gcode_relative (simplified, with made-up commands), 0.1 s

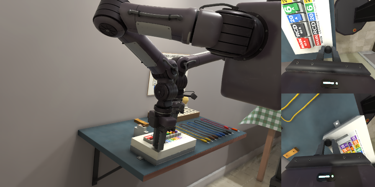R 437 -86 79, 0 0 -100, -89 45 0, 23. L 319 133 76, 0 0 -100, -98 20 0, 23. Base. Camera -228 791 458, 70 -68 -22, -67 -73 12

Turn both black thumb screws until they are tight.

T1 G91 G1 X-0.1 Y0.0 Z0.0 A0.0 B-0.5 C-12.5 S16.8
T2 G91 G1 X-0.2 Y0.1 Z1.0 A0.0 B0.0 C-12.6 S17.4
